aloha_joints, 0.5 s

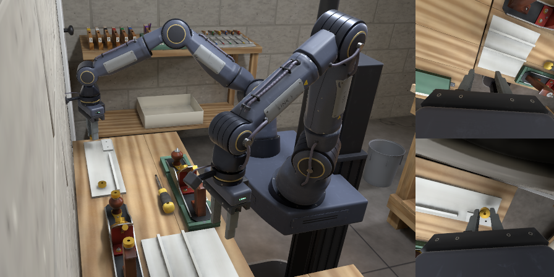R joints 6 51 -9 61 -14 66 -26, 605 -328 915, 0 0 -100, 35 -94 -1, 24. L joints -39 12 -63 106 -9 60 -6, 374 360 1026, 0 0 -100, 23 -97 0, 47. Torso joints 527. Base. Camera 651 1018 1612, -29 -83 -47, -95 30 6
[-0.685, 0.211, -1.103, 1.858, -0.153, 1.052, -0.100, 0.43, 0.106, 0.886, -0.149, 1.059, -0.245, 1.145, -0.457, 0.21, 0.527, 0.000, 0.000, 0.000]

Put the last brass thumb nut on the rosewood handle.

[-0.788, 0.476, -1.015, 1.809, 0.065, 1.009, 0.372, 0.37, 0.095, 0.682, 0.003, 1.398, -0.403, 1.065, -1.044, 0.00, 0.527, 0.000, 0.000, 0.000]
